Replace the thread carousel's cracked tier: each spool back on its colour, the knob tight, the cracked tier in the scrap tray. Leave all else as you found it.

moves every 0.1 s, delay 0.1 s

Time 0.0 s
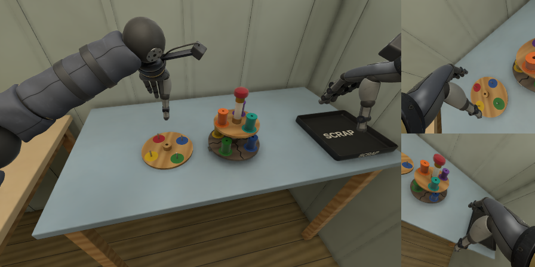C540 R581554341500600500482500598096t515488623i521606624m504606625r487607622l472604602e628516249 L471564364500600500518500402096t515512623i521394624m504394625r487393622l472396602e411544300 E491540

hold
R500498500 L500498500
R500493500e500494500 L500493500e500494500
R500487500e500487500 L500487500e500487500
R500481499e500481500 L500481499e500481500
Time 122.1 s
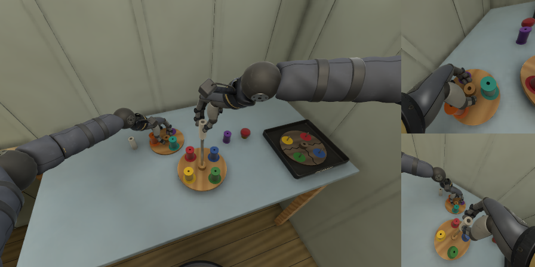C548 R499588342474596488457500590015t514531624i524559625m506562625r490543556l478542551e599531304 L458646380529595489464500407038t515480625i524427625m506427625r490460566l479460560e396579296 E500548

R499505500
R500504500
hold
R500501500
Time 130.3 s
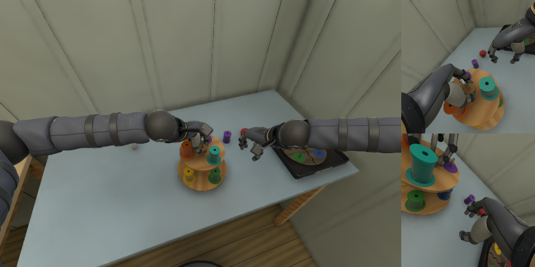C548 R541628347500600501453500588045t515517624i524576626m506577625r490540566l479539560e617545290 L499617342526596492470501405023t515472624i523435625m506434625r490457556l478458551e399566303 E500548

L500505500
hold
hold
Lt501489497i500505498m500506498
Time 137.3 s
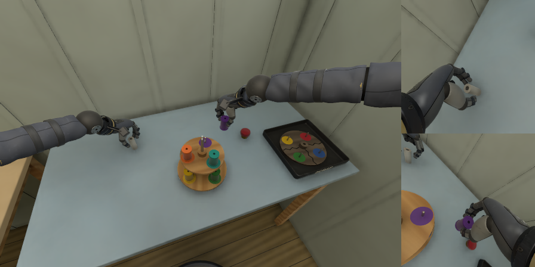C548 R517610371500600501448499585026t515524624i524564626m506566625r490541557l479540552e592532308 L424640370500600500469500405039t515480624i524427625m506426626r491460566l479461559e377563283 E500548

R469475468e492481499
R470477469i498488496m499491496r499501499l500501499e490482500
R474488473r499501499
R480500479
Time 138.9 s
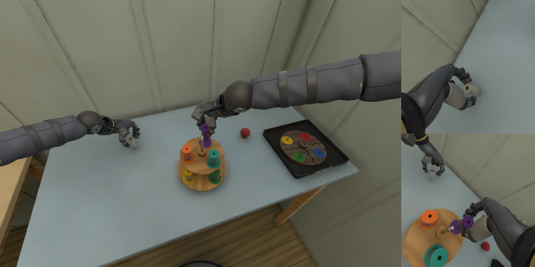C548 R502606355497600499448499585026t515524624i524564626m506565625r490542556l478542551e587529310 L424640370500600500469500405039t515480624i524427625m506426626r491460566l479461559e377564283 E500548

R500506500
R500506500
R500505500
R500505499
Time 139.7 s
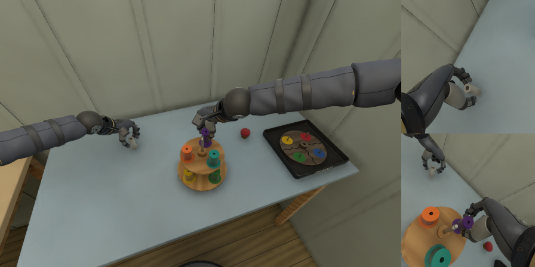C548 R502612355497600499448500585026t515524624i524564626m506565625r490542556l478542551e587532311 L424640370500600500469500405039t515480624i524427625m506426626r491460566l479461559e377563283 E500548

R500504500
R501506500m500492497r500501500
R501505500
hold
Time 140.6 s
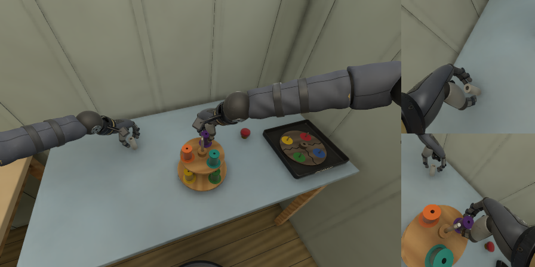C548 R502614355497600499448499585027t515524624i524565626m506566625r490543556l478542551e586533311 L424640370500600500469500405033t515478624i524429625m506429626r491460566l479461559e377564283 E500548

Rt500498500i500503500m500503500 Lt500496500i500505500m500506499
Rt500497500i500504500m500504500 Lt500496500i500505500m500505500
Rt500493500i500511500m500508500r500499502l500499501 Lt500496500i500505500m500504500
Rt500490500i500514500m500512500r500498504l501497503 Lt500496500i500505500m500504500
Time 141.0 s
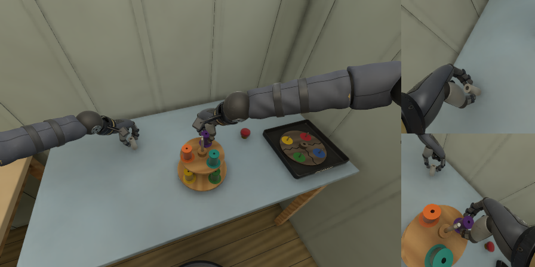C548 R502614355497600499448499585034t515520625i524568626m506570625r490543556l478542551e587533311 L425640370500600500469500405022t515473624i524435625m506436625r491460566l479461559e377564283 E500548

Rt500493500i500511499r500499503l500499504 Lt500496500i500505500m500505500
Rr500499506l500499503 Lt500501500i500505500m500499500
Rl500501504 Lt500495499i500502499m500502499
Rr500499505l501499504 Lt501486496i499504498m500505497r500500498l500500498
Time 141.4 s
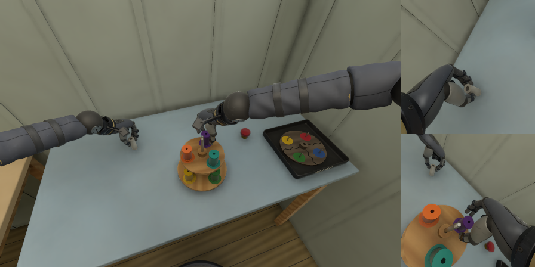C548 R502614355497600499448499585054t514512625i524581625m506581625r490541562l478540555e586533311 L425640370500600500469500405019t515473625i524440626m506438626r491460566l479461559e377563283 E500548

Rr500500502l501499504 Lt502482495i499505498m500507497r500500497
R500494500r500500502 L501496500t502485495l501500497
R500483500 L501488499i499507498m499508497r500500497
R505478503 L508478497501502500500t502486496r500500497l501499497
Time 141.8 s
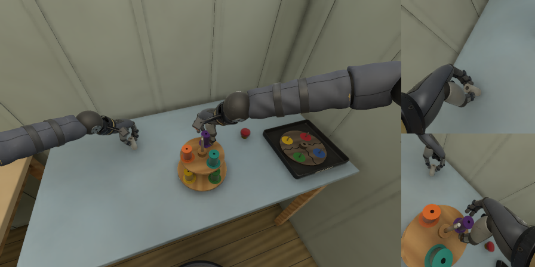C548 R502611355497600499448500585054t514512625i524581625m506581625r490540566l479539559e587531310 L425638370500600500469500405016t515469624i524439625m507438625r491460562l479461557e377563283 E500548

R513480508 L519470492500505500500
R523491515 L531467488500508500500r499500497l500500498
R533508523e514503493 L538467486500509500500t501486496i498507498l500500498e502486504
R538520527500500499500 L541469485500510500500r500499497l500500498
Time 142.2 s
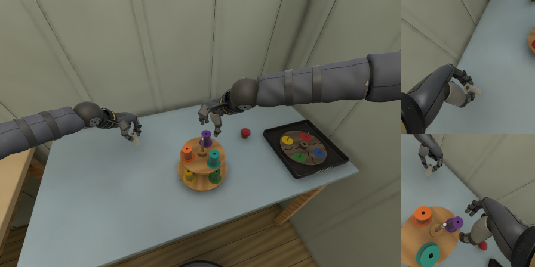C548 R509606360497600499447499585054t515512625i524581625m506581625r490540566l479539560e592529308 L434626366500600500461500408016t515470624i524440625m506439625r490460559l479460554e376558283 E500548

R539524527 L541469484499510500500
R538525526 L541469484499510500500l500499498
R537524526501500499500 L541469484500510500500t501485496m500508497r499499499
R538524527 L541469484500510500500t501486496
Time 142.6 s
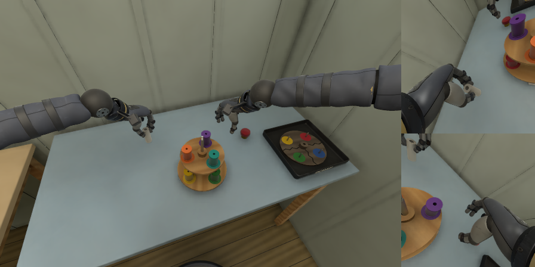C548 R525617371498600499447500585054t514512625i524581625m506581625r490540566l479539560e597536306 L452613360499600500448500415016t515470624i524440625m506439625r491459557l479460552e379554288 E500548

R538524527e504517500 L541469484499510500500r499499499l500499499e513487516
R538525526501500499500 L541469484499510500500r500498499e515484517
R537527525 L541469484500510499500e517486517
R530527520 L541469484500510499500e519485517
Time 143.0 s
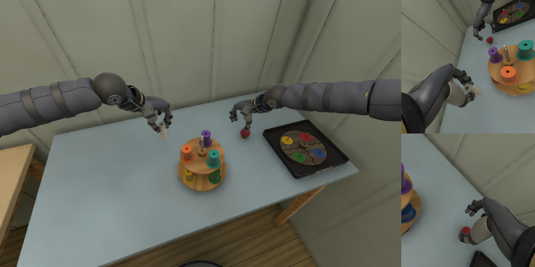C548 R541627383499600499447500585054t514512625i524581625m506581625r490540566l479539560e599545306 L469599353499600500436500423016t515470624i523440625m506439625r490457556l478458551e385548295 E500548

R518525513 L541469484500510500500
R508518506 L541469483500510500500
R502508502 L541469484500510500500
L537477485499510500500
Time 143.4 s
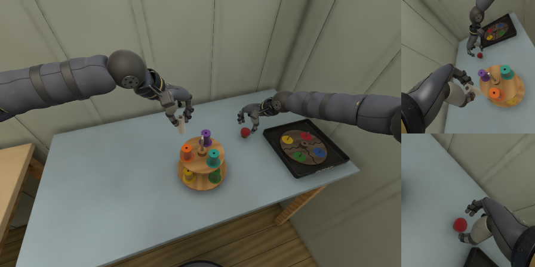C548 R548636388499600500447500585054t514512625i524581625m506581625r490540566l479539560e598552306 L489584346499600500424500435016t515470624i523440625m506439625r490457556l478458551e395541302 E500548

L531490487499508500500
L521501492500505499500
L510508496
L502509499
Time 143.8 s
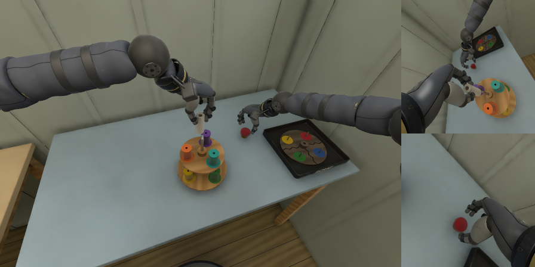C548 R547636388499600500447500585054t514512625i524581625m506581625r490540566l479539560e598552307 L499583342500600500419500441016t515470624i523440625m506439625r490457556l478458551e401540306 E500548

hold
L500501500
hold
hold
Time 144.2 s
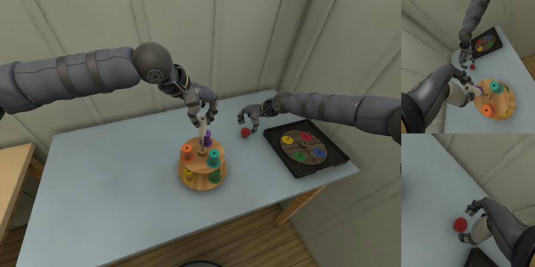C548 R548636388500600500447500585054t514512625i524581625m506581625r490540566l479539560e598552307 L499584342500600500419500441016t515470624i523440625m506439625r490457556l478458551e402541307 E500548

L500501500501501500500
L499502499502501499500
L499503499502500498500
L500504500
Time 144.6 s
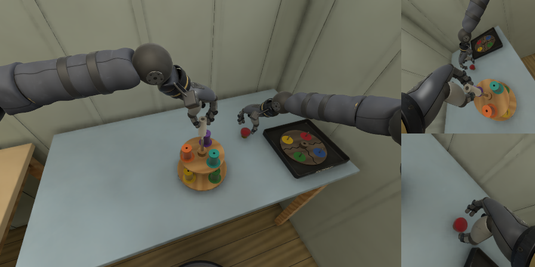C548 R548636388500600500447500585054t514512625i524581625m506581625r490540566l479539560e598552307 L499585342501600502418502442016t515470624i523440625m506439625r490457556l478458551e401542306 E500548

L500505500
L500505500
L500505500
L500505500
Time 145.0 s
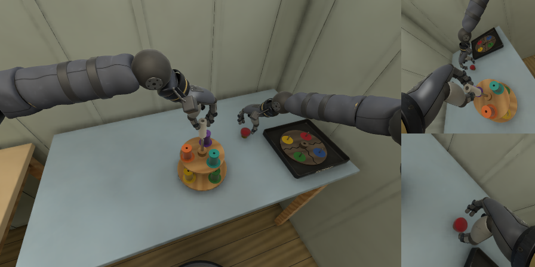C548 R548636388500600500447500585054t514512625i524581625m506581625r490540566l479539560e598552307 L499587342502600502419503442016t515470624i523440625m506439625r490457556l478458551e400543306 E500548

L500505499
L500505499e500498500
Le500498500
L500501500
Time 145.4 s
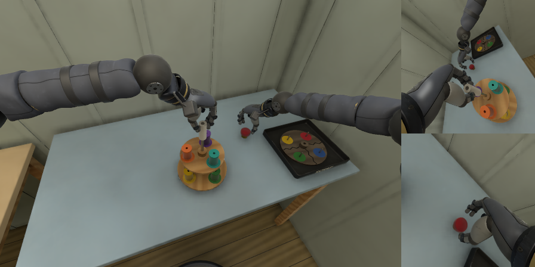C548 R548636388500600500447500585054t514512625i524581625m506581625r490540566l479539560e598553307 L499590342502600502419503442016t515470624i523440625m506439625r490457556l478458551e400544306 E500548

hold
hold
R500508500 L500512500
R500516499 L500525500
